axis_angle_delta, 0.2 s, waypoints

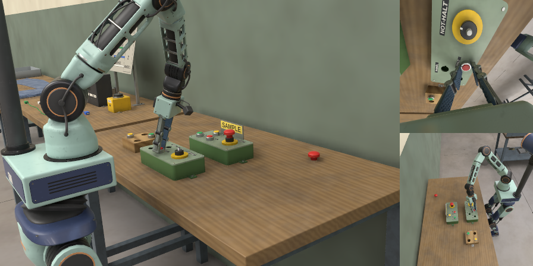R 385 204 84, -17 28 -94, -83 -55 -1, 30. Base. Camera -275 -1117 522, 51 82 -27, 84 -54 -7

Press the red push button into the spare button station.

position: 0.0 0.0 0.2; gripper: 4.4
base: 0.0 0.0 0.0
